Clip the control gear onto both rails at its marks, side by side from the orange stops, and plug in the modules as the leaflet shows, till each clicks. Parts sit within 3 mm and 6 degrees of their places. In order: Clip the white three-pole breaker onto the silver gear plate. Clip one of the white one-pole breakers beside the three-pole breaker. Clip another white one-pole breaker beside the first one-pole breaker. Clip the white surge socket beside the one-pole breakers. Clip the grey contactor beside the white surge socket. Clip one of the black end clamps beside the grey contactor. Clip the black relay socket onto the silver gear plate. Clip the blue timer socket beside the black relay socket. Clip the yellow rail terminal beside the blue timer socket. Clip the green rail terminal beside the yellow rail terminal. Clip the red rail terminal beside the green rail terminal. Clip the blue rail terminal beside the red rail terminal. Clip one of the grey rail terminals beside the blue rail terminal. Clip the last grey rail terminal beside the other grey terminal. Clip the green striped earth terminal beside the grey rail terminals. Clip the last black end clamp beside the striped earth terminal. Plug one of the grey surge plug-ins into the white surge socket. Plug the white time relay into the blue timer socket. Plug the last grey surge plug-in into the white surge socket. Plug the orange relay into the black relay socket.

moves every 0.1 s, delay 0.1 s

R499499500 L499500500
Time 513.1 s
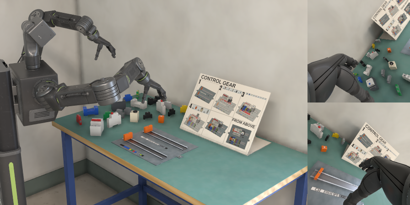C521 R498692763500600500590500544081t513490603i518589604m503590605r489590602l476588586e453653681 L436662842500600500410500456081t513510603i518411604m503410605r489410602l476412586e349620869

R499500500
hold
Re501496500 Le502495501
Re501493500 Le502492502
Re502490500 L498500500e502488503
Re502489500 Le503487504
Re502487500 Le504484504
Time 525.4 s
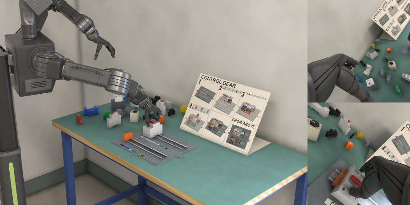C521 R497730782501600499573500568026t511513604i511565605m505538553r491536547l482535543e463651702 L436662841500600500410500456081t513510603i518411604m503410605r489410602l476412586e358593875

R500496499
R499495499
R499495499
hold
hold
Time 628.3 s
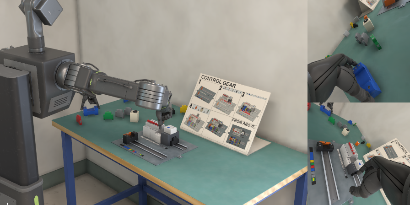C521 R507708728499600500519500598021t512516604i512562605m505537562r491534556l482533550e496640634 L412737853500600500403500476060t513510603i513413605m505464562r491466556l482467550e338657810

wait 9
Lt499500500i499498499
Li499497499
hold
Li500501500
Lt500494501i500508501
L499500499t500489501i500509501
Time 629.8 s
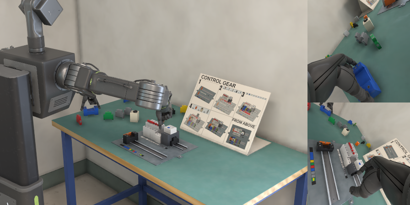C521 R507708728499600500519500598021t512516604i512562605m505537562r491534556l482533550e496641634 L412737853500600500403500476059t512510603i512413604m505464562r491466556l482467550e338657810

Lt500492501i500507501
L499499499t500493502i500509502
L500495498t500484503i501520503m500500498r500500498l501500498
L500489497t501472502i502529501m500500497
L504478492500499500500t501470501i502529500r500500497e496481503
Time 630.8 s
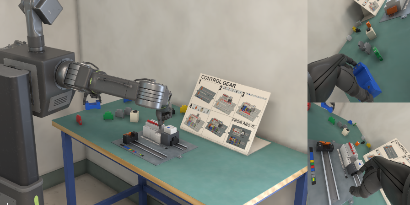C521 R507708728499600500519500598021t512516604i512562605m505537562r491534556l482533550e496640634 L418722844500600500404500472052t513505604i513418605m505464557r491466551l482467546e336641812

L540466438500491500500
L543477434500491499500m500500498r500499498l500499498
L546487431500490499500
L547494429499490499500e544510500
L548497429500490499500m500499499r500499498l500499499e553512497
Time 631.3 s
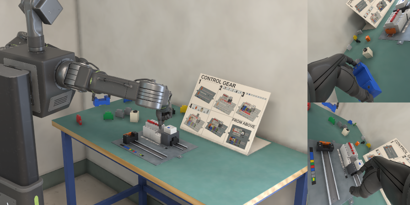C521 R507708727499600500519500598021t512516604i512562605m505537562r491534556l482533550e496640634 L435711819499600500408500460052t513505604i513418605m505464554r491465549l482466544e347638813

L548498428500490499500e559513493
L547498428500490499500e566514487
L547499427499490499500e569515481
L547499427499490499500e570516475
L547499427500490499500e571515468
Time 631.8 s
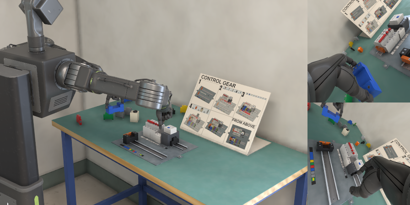C521 R508708727499600500519500598021t512516604i512562605m505537562r491534556l482533550e496640634 L457711787500600500416500446052t513505604i513418605m505463553r492465547l482465543e372643808

L546500428500490499500e570515461
L545503430500490499500e568514454
L540512436500491499500e559521451
L534525445500492499500e544539451
L524538460500494499500e525556456
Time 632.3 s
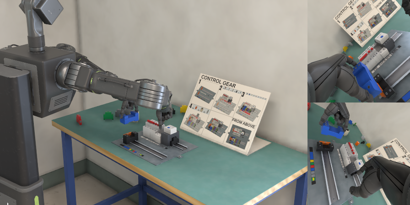C521 R508708727499600500519500598021t512516604i512562605m505537562r491534556l482533550e496640634 L473713762500600500423500436052t513505604i513418605m505463553r492465547l482465543e398651790

L515549475e508566462
L506548488e496561470
L501541495e492549477
L498527499e492533485
hold
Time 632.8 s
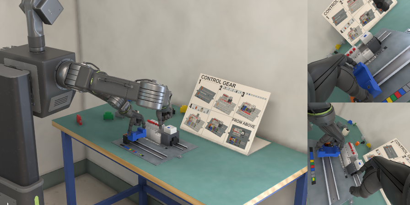C521 R507708728499600500519500598021t512516604i512562605m505537562r491534556l482533550e496640634 L479730753500600499426500433052t513505604i513418605m505463553r492465547l482465543e398672779

hold
hold
L498500501500500500500
hold
L497500501
L494501505502499501500e497506499
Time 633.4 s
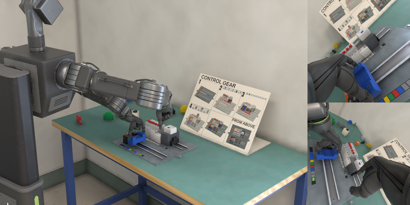C521 R507708727499600500519500598021t512516604i512562605m505537562r491534556l482533550e496640634 L479733754500600500426500433052t513505604i513418605m505463553r492465547l482465543e397674778

L492502508503499501500e493510499
L492504508503499501500e494511498
L494506505t502471502r500499499
L497509502
L498511500
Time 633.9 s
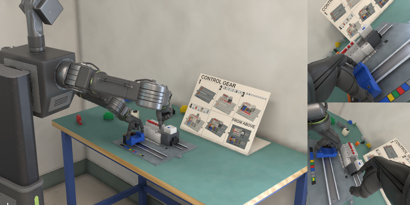C521 R507708727499600500519500598021t512516604i512562605m505537562r491534556l482533550e496640634 L477735756499600502426501432053t514506604i513418605m505463553r492464547l482465543e395678778

L498513500
L498512500
L498512501
L498510501
L499502501500499501500t500471501
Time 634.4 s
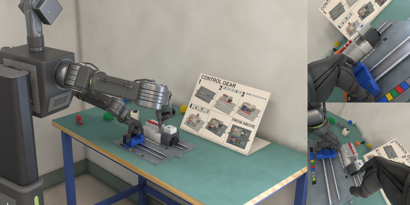C521 R507708727499600501519500598021t512516604i512562605m505537562r491534556l482533550e496640634 L477737756500600502426501433053t514506605i513418605m505463553r492464547l482465543e395679777

L499496500
L499495500
hold
L498497500
hold
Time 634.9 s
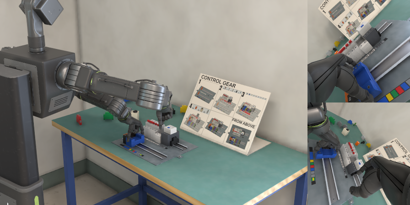C521 R508708728499600500519500598021t512516604i512562605m505537562r491534556l482533550e496640634 L477736756499600502427501432053t513506604i513418605m505463553r492464547l482465543e395679777

hold
Lt501472501i501527500
Lt500487502i500513502
L499496500t500501500i500499500
L499492500
L499485500t500501500i500499500
L498473500t500501500i500498500e506481510
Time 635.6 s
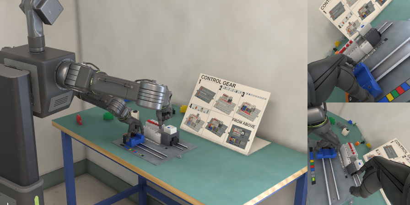C521 R507708727499600501519500598021t512516604i512562605m505537562r491534556l482533550e496640634 L477735756499600503427501432056t513508604i513416605m505463553r492464547l482465543e395678777

L499461499t500502499i500497499e513460518
L499453500t500503499i500495499m500501504r500501504l500500501e518443521
L498451500m500500505r500501503l501501505e518437519
L498458500m500500505r500502506l500501504e513448513
L497469500m500500505r500500503l500501502e508463508
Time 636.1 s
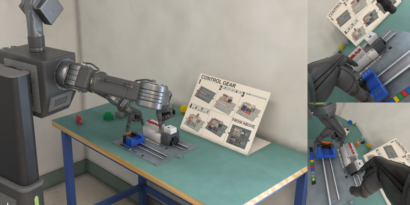C521 R508708727499600500519500598021t512516604i512562605m505537562r491534556l482533550e496640634 L477718756500600503427502432060t513511603i513413604m505463558r492465551l482466547e400659785

L498482499m500500504r500499503l500500501e505478503
Li499499499m500500503r500500502l500500501
hold
Ll500500501
L498499500i500497499r500501502l501501502
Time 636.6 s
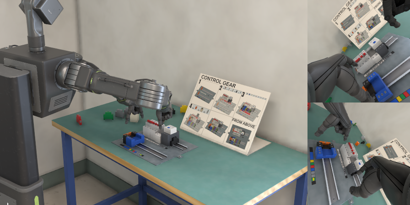C521 R507708727499600500519500598021t512516604i512562605m505537562r491534556l482533550e496640634 L477713756499600503427501432060t513511603i513415605m505463562r492466554l481466548e402654786

hold
B501500499
B505501492
B512501480
B521502465
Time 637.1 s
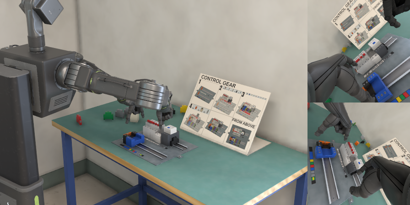C521 R509708726500600501522499598021t512516604i512562605m505537562r491534556l482533550e496640633 L479713755499600503425501434061t513511603i513412604m505463562r492466556l482467550e405654787

B529502452
B536502441
B541502433
B544502427
B546502424
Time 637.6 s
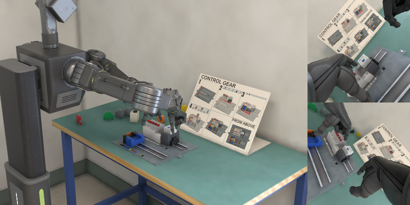C521 R525708712499600501542500591021t512516604i512562605m505537562r491534556l482533550e492640624 L503713747499600503413501451061t513511603i513412604m505463562r492466556l482467550e436654794

L498499499 B547502423
B546502425
B543502430
B538502438
B531502447
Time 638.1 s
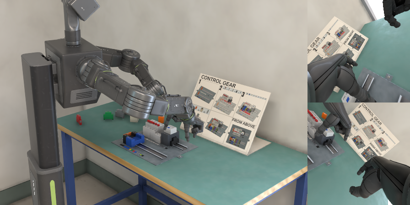C521 R541708689499600501566500575021t512516604i512562605m505537562r491534556l482533550e485640614 L529714729500600503403501478061t513511603i513412604m505463562r492466556l482467550e475654793

B524502459
B516502473
B508501487
hold
hold
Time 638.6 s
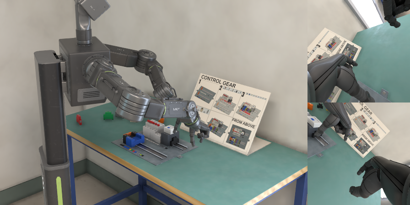C521 R543708683500600501571500571021t512516604i512562605m505537562r491534556l482533550e481640612 L534713723500600503401501484061t513511603i513412604m505463562r492466556l482467550e488654790

hold
hold
hold
hold
hold
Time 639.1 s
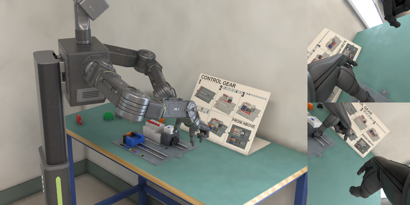C521 R543708683500600501571500571021t512516604i512562605m505537562r491534556l482533550e482640612 L534713723500600503401501484061t513511603i513412604m505463562r492466556l482467550e488654790

hold
hold
hold
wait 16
L496498507t499493501i500503501
L493496515500501500500t499487501i500509501
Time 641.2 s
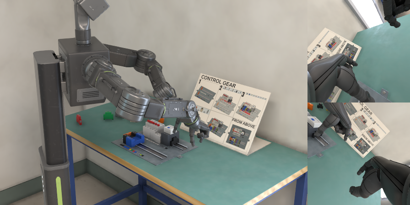C521 R543708683500600501571500571021t512516604i512562605m505537562r491534556l482533550e482640612 L534713723500600503401501484060t513511603i513412604m505463562r492466556l482467550e488654791

L487492529501503500500t500485501i500512501e498482529
L481489543502505500500t500487500i500510500e497464540
L476486558503506500500t500489500e494444548
Re501501500 L472484569503507501500t500493500i500506499e485442557
L471483576503507502500t500495500i500501500e474457566
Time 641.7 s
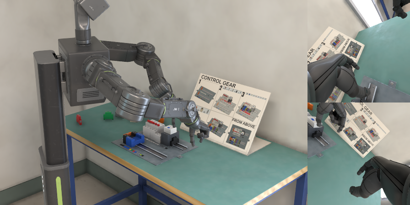C521 R543708683500600501571500571021t512516604i512562605m505537562r491534556l482533550e482640612 L528710738502600505401502490033t513491604i513427606m505463562r492466556l482467550e486640807

L473484579503508502500t501488499i501509500m500500499r500500498l500499499e463471571
L479487580503508502500t500499500i500503500m500500501r500500499l500500501e456479569
L486491581504508501500t500502500i500503499m500500501l500500501e451481564
L493494582504508501500i499500500r500500501e447485558
L498497583504509501500e445487551
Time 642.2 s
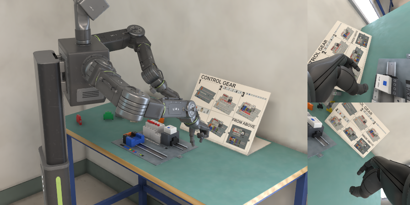C521 R543708683500600501571500571021t512516604i512562605m505537562r491534556l482533550e482640612 L520705770501600509400501501025t513486604i513433605m505463563r492466555l482467550e469630834

L501498584504509500500e445489543
L503499585503509500500e444492538
L504501584503508500500e446501533
L506503583503508500500e451509527
L510510580503508500500e463513519
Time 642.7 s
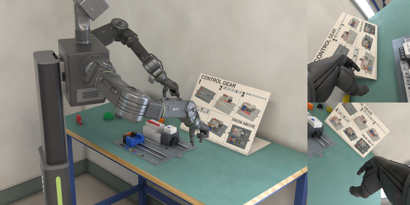C521 R543708683500600501571500571021t512516604i512562605m505537562r491534556l482533550e481640612 L522705806502599513401500515027t513488604i512433606m505463563r492466556l482467550e447628849

L516517577504508499500e479513510
L523525572504508499500e495516503
L529532569504507499500e509520497
L532536566503507499500e520528492
L533539564503507498500e525534488
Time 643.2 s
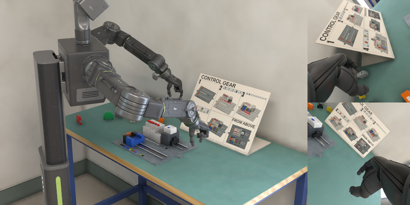C521 R543708683500600501571500571021t512516604i512562605m505537562r491534556l482533550e482640612 L531715836503599517403499525027t513488604i512433606m505463563r492466556l482467550e444635851

L530538557503506498500e526540485
L526536548503505498500
L518529534
L511522521
L505514509501501499500
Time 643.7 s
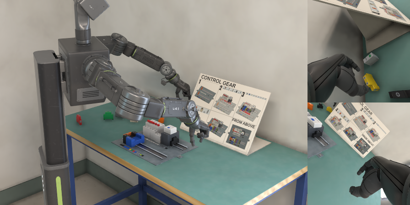C521 R543708683500600501571500571021t512516604i512562605m505537562r491534556l482533550e481640612 L541728854505598519405499531027t513488604i512433606m505463563r492466556l482467550e452650845

hold
hold
hold
hold
hold
